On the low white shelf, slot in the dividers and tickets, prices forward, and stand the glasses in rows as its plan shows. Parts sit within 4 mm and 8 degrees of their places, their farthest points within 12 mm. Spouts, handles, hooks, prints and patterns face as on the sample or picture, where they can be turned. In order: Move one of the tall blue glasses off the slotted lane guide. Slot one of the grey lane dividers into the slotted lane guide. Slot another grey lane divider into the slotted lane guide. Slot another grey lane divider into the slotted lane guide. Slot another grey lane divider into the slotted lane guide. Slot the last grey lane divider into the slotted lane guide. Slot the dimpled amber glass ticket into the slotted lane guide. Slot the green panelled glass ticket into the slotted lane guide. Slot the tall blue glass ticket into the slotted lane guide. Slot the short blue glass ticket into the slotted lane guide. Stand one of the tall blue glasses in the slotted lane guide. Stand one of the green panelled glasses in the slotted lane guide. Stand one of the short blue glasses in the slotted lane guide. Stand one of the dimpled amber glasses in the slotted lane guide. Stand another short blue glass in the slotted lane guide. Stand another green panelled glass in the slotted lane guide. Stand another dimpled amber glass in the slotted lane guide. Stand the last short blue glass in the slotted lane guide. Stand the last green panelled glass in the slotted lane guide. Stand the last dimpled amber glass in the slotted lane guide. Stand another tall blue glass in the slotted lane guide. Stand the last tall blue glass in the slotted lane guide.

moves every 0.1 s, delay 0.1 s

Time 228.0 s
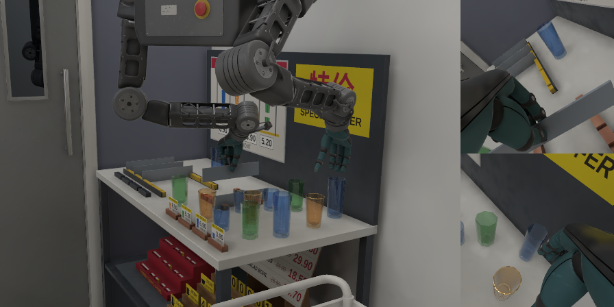C511 R571583601476597500556514582096t515488623i521606624m504606625r487607622e511512517 L503599670497600505551506414000t515459624i524447625m506446625r490458556e428544635

L458488541500499501500e465492504
L456494542e467491502
L456500542500498501500e467490507
L456503543e467489514
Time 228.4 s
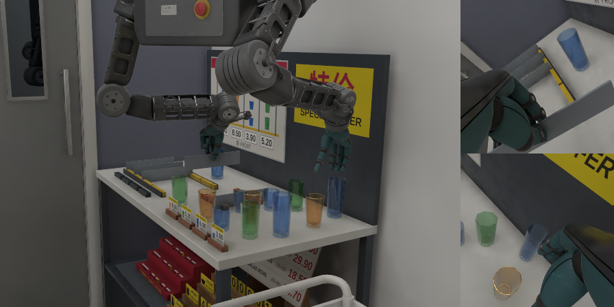C511 R571583601476597500556514582096t515488623i521606624m504606625r487607622e511512517 L486594686496600504551506414000t515459624i524447625m506446625r490458556e415541637

L457506543501499500500e468487516
L457509541501499500500e470487515
L457513541e474487515
L459518539500499501500e479488514
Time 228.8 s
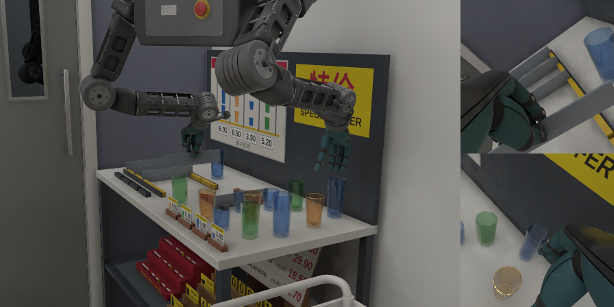C511 R571583601476597500556514582096t515488623i521606624m504606625r487607622e511512517 L468597703496600505553506415000t515459624i524447625m506446625r490458556e402536643

L466525534
L473531526500499500500
L484532515
L492528507
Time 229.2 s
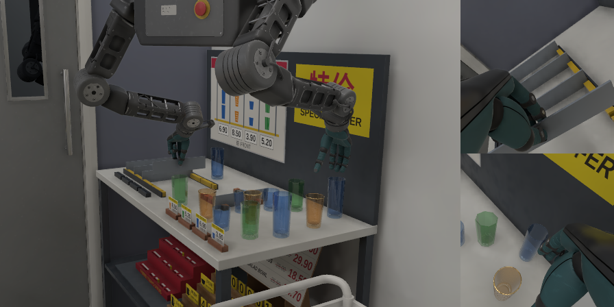C511 R571583601476597500556514582096t515488623i521606624m504606625r487607622e511512517 L455607715496600505554506416000t515459624i524447625m506446625r490458556e396533648

L498517502
Lt503484494r499499500
L500500500
hold
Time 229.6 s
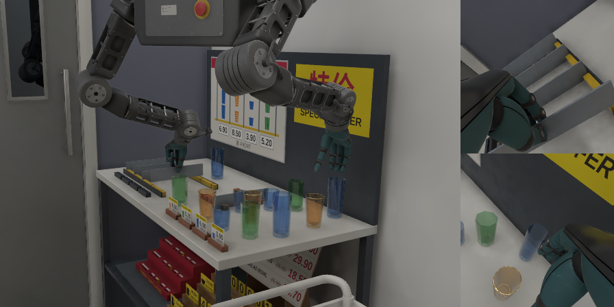C511 R571583601476597500556514582096t515488623i521606624m504606625r487607622e511512517 L454613716496600505554507416000t515460624i524447625m506446625r490457556e397533648

hold
L501503499
L501506499
L501508499
L500507500500501501500
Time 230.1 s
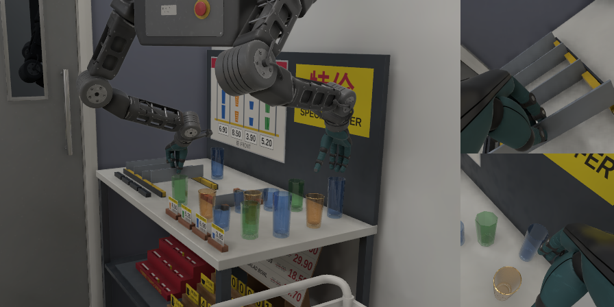C511 R571583601476597500556514582096t515488623i521606624m504606625r487607622e511512517 L455615716496600505554507416000t515460624i524447625m506446625r489457556e398534648

L500508500
L500508500
hold
L500504499
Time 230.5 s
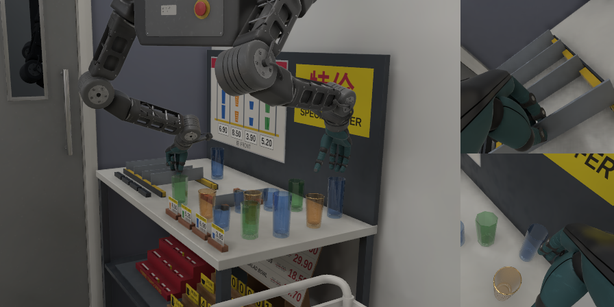C511 R571583602476597500556514582096t515488623i521606624m504606625r487607622e511512517 L454617716495600505553507416000t515459624i524447625m506446625r489457556e399535648

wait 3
L501502499t505474488i496513494m499512493
L501501500t507464480i495519491m498517490
L501504499t507463479m498518490
L501508499t507464479i496519490m497518489
L501512498i497520490e503501503
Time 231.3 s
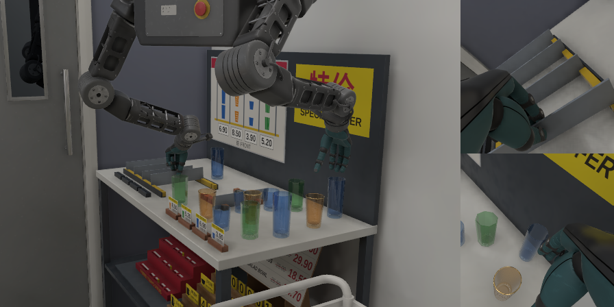C511 R571583602476597500556514582096t515488623i521606624m504606625r487607622e511512517 L454618716495600505553507416000t515458624i521447625m507447624r489457556e399535648

L501514498
L501514498
L502515497
Lt506464479m498517490
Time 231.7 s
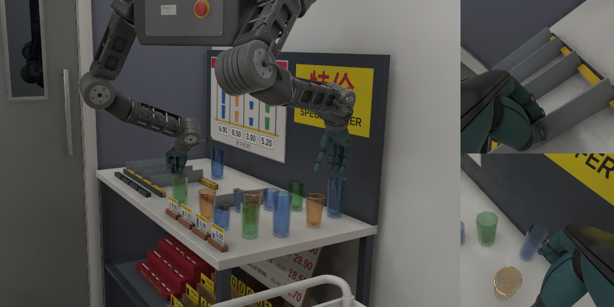C511 R570583602476597500556514582096t515488623i521606624m504606625r487607622e511512517 L454620716495600506553508416000t515458623i524448625m506447624r489457556e400535649

hold
hold
L501505498t503481492i497510496m499509496
L501499499t501500500i500501500m500501500
L501489500t500502500i500498500m500498500
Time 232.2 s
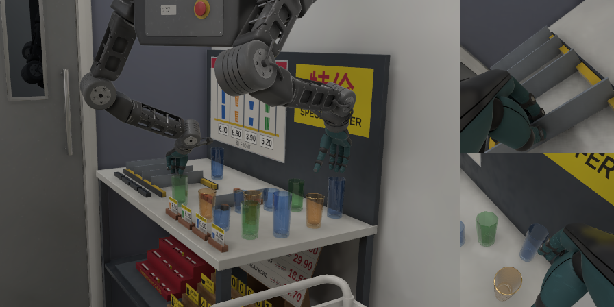C511 R571583602476597500556514582096t515488623i521606624m504606625r487607622e511512517 L455621716495600506553508416000t514458623i524447625m507446624r489457556e401535649

L502478499t500504500i500496500m500496500
L509473493t500507499i500492499m500493499r500501502
L517475483t500507500i500492499m500493500r501502506
L530481471500500499500i500495500m499497501r501503507e508505491
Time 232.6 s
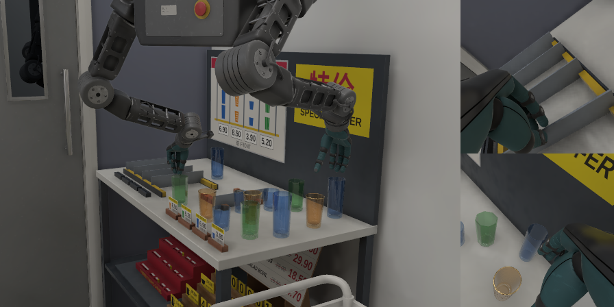C511 R571583602476597500556514582096t515488623i521606624m504606625r487607622e511512517 L456614716495600505553507416006t514463624i523443625m507442624r489457556e399534648

L537486463t501502501r500502506
L543491459500501499500r500500504
L544494458i500501500r500500503
L544497458499501500500e529511485
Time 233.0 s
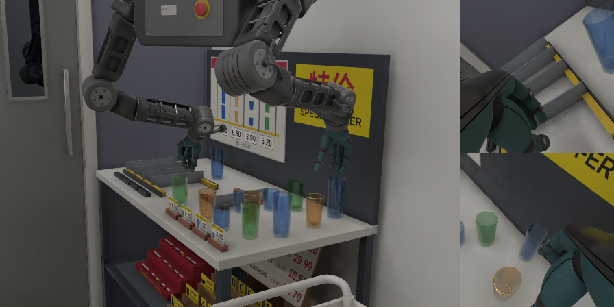C511 R571583602476597500556514582096t515488623i521606624m504606625r487607622e511512517 L470608702496600505553507415015t515468624i524437625m506439625r490460564e404537643

L544498459m500499500r500500501e531510486
L544499459500501500500e533509486
L544500458500501499500e534508483
L544502458e535506483
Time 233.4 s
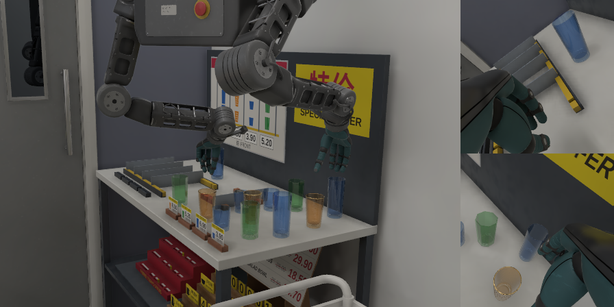C511 R571583602476597500556514582096t515488623i521606624m504606625r487607622e511512517 L487607686496600505552506415015t515468624i524438625m506438625r490460566e417541637

L544502458e537504484
L543504459499501500500
L541506461
L532510469500501499500e530501495
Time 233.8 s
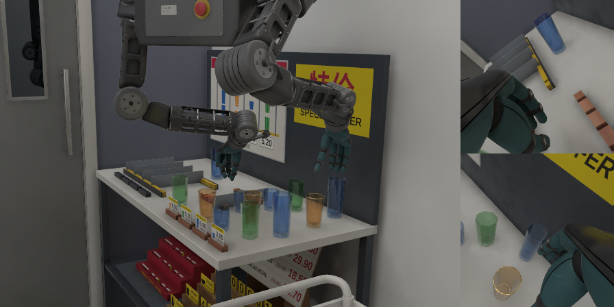C511 R571583601476597500556514582096t515488623i521606624m504606625r487607622e511512517 L505608669496600505551506414015t515468624i524438625m506438625r490460566e431543630

L522511479e520501505
L509508491e509501508
L504503497499500500500
hold
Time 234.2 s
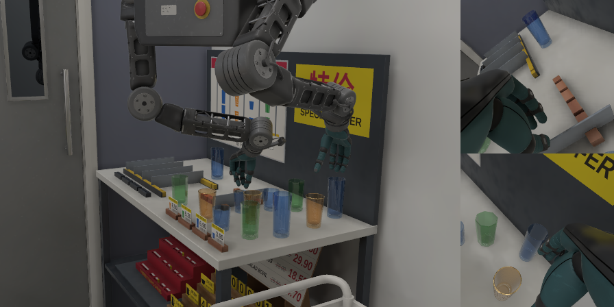C511 R571583602476597500556514582096t515488623i521606624m504606625r487607622e511512517 L514611660497600505551506414015t515468624i524438625m506438625r490460566e440543630

hold
hold
L499508498e501501506
L500517497501500500500e504502511
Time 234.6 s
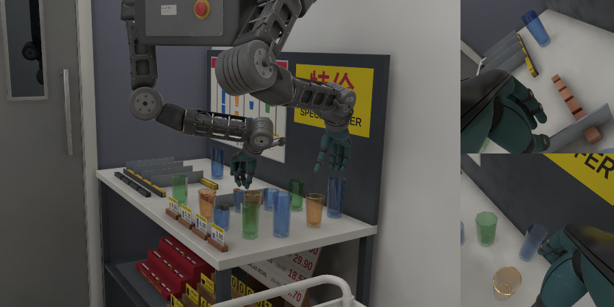C511 R571583601476597500556514582096t515488623i521606624m504606625r487607622e511512517 L515611660497600505551505414015t515468624i524438625m506438625r490460566e441543630

L500522498e506502511
L500520499e506501510
L500512500e504500507
hold
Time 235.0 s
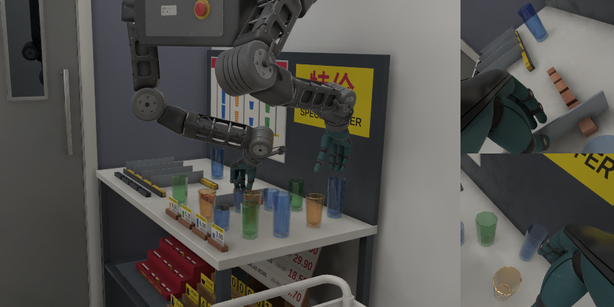C511 R571583601476597500556514582096t515488623i521606624m504606625r487607622e511512517 L515619659497600506551506414015t515468624i524438625m506438625r490460566e443544634

hold
Lt500495500i500505500m500505500
hold
Lt500495500i500505500m500505500
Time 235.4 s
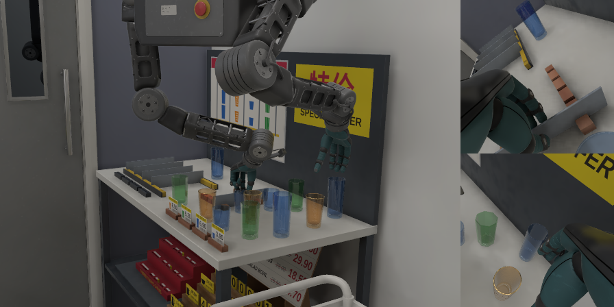C511 R571583601476597500556514582096t515488623i521606624m504606625r487607622e511512517 L515620659497600505551506414013t515467624i524439625m506439626r490460566e443544635

Lt500496500i500505500m500505500
Lt500496500i500505500m500505500
Lt500496500i500505500m500506500
Lt500497499i500502499m500501499
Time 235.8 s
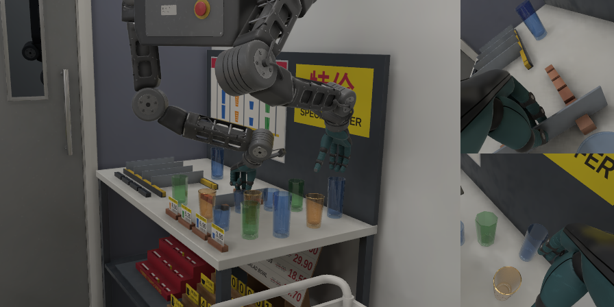C511 R571583601476597500556514582096t515488623i521606624m504606625r487607622e511512517 L515620659497600505551506414001t515462625i524446626m506445626r490460566e443544635

Lt501491496i499504498m500503497r500500498
Lt502484494i498506497m500506496r500500497
Lt502483493i498508497m500508496r500500497
L500499500r500500497
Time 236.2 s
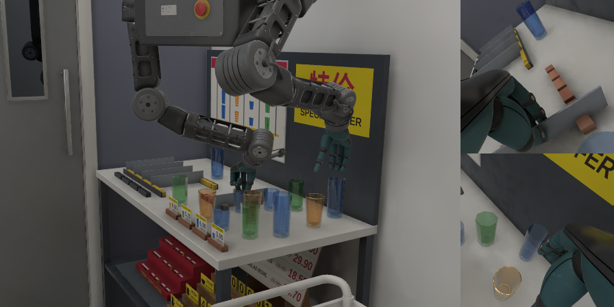C511 R571583601476597500556514582096t515488623i521606624m504606625r487607622e511512517 L515620659497600505551506414000t515460624i524447625m506446625r490460564e443544635

L500492500r500500497
L500485499t501485494r500500497
L500482499r500499497
L500483500
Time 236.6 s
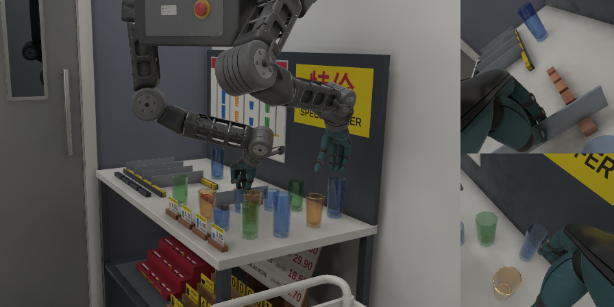C511 R571583601476597500556514582096t515488623i521606624m504606625r487607622e511512517 L515617659497600505551506414000t516459624i524447625m507447625r490460560e442544635

L500489501r500499497
hold
hold
Lr500499499
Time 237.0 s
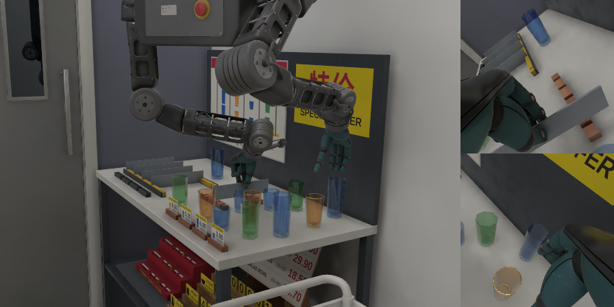C511 R571583601476597500556514582096t515488623i521606624m504606625r487607622e511512517 L515612659497600505551506414000t516459624i524447625m507447625r490458557e441544635

hold
L500497504
L499492510
L494489523
L489489536
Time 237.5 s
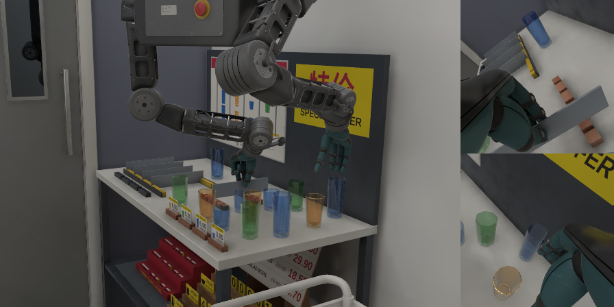C511 R571583601476597500556514582096t515488623i521606624m504606625r487607622e511512517 L514610661497600505551506414000t516459624i524447625m507447625r490458556e440544635

L481492545e481501524
L475494547e476500525
L468497544e470498522
L463499539e466495518
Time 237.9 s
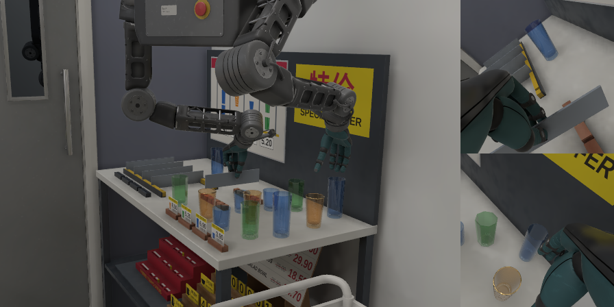C511 R571583602476597500556514582096t515488623i521606624m504606625r487607622e511512517 L506607679497600505551506414000t516459624i524447625m507447625r490458556e433544643

L458500534e462493515
L454500529e459490512
L451501525e457488510
L450503521e456485508
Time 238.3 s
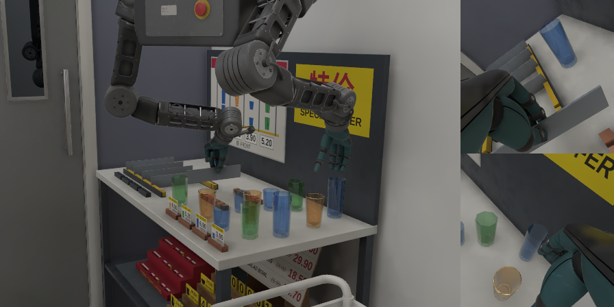C511 R571583602476597500556514582096t515488623i521606624m504606625r487607622e511512517 L489607692497600505550506414000t516459624i524447625m507447625r490458556e418542649

L452505517e460484506
L457507512t502485494m498508496r500499500e466484504
L469511508
L483514504
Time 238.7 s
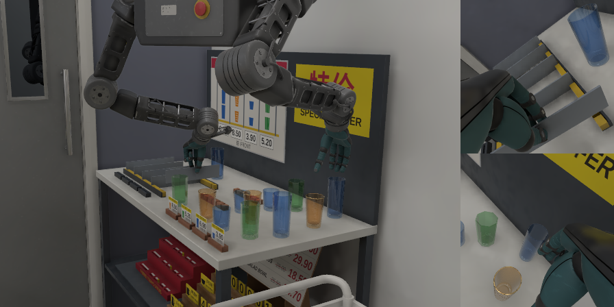C511 R571583601476597500556514582096t515488623i521606624m504606625r487607622e511512517 L471609698497600505550506414000t516459624i524447625m506447625r490457556e402536652

L493513501
hold
hold
hold
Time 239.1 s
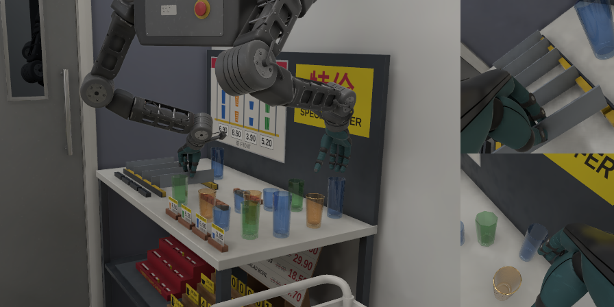C511 R571583601476597500556514582096t515488623i521606624m504606625r487607622e511512517 L468613698497600505551506414000t516460624i524447625m506447625r490457556e400534652

L501502501500501499500
L501505501
L500507501501501499500i497509496
L501507500
L500508500
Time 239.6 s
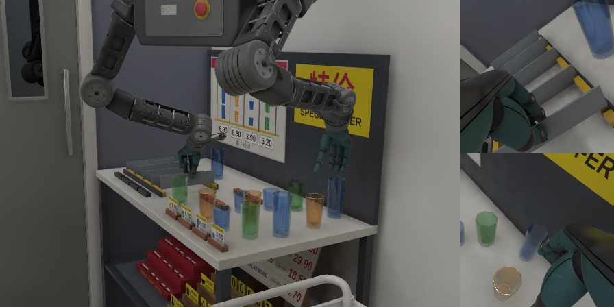C511 R571583602476597500556514582096t515488623i521606624m504606625r487607622e511512517 L468615699498600506550506413000t516460624i524447625m506447625r490457556e400534652

L500508500m500507497
L500506500
hold
hold
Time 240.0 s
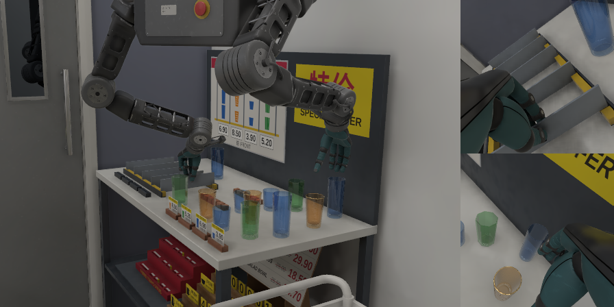C511 R571583601476597500556514582096t515488623i521606624m504606625r487607622e511512517 L468617699498600506550506413000t515460624i523447625m506447625r490457556e401535651

hold
L501501500t505475489i498513494m499511494
Lt506465481i496519491m499517490
L501504500t506464480
L502507500
L502511500
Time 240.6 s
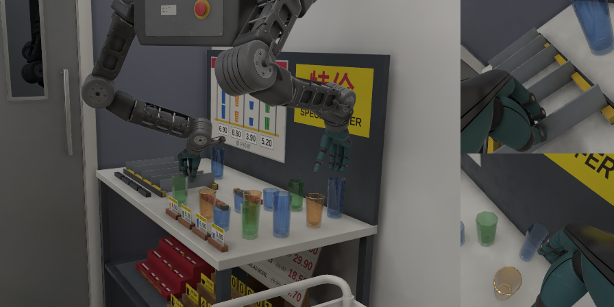C511 R571583602476597500556514582096t515488623i521606624m504606625r487607622e511512517 L468618699498600506550506413000t515459624i524448625m505447625r490457556e401535651

L502513499
L502514499
L502513499
L501511498
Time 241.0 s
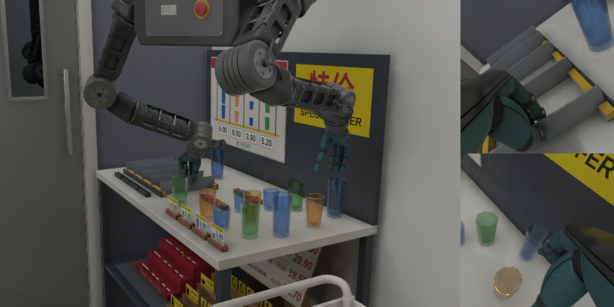C511 R570583602476597500556514582096t515488623i521606624m504606625r487607622e511512517 L468620699498600507550507414000t514459623i525448625m505447625r490457556e402536651

hold
hold
L501505499t504472486i496514494m500513493
L501499500t501490496i498505498m500505498
L501489501t500501500i499499500m500499500e495497505
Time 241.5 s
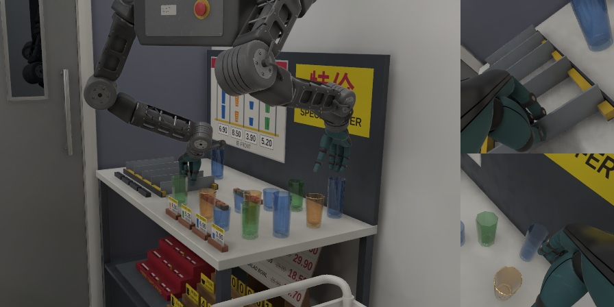C511 R570583602476597500556514582096t515488623i521606624m504606625r487607622e511512517 L468621699498600506550506413000t514459623i526447625m505447625r490457556e403536651

L501479501t500503500i499497500m500497500
L501472502t500504500i500495500m500496500
L499475500t501507500i500492500m501492500r500502504
L499485500m501494500r500501505
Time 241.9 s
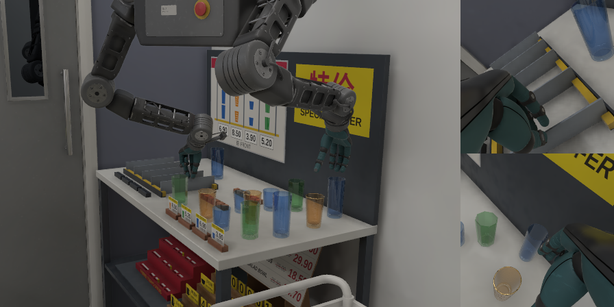C511 R571583601476597500556514582096t515488623i521606624m504606625r487607622e511512517 L469613699498600506550506413005t514463624i525443625m505443625r490457556e400535652

L500494500i499497500r500501505
Lr500501505
Lr500501504
Lr500501504
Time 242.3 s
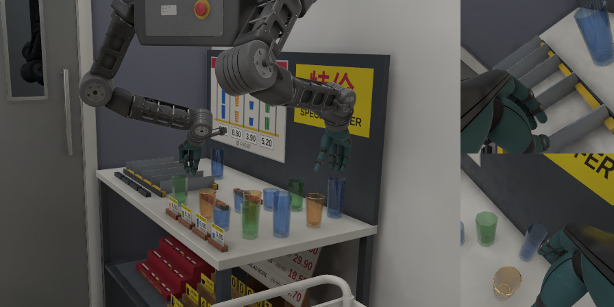C511 R571583601476597500556514582096t515488623i521606624m504606625r487607622e511512517 L469610699498600506550506413015t515468624i524438625m506438625r490459563e399534652

Lm501500500 B501501503
B502504510
L500500500 B505510521
B508516533
